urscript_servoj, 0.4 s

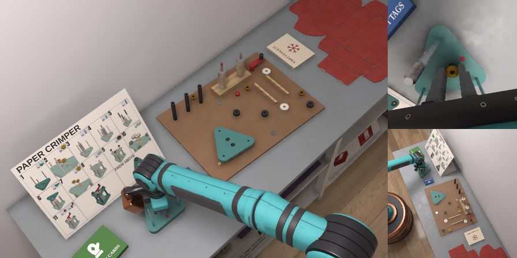R joints -36 0 112 0 68 -47, 521 337 46, 0 0 -100, -99 12 0, 22. Camera -152 376 1403, 55 -14 -82, -34 -94 -7
servoj([-0.6300, -0.0056, 1.9590, 0.0044, 1.1862, -0.8180])
rq_move(205)

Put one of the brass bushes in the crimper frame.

servoj([-0.6304, -0.0015, 1.9757, 0.0017, 1.1628, -0.8167])
rq_move(211)
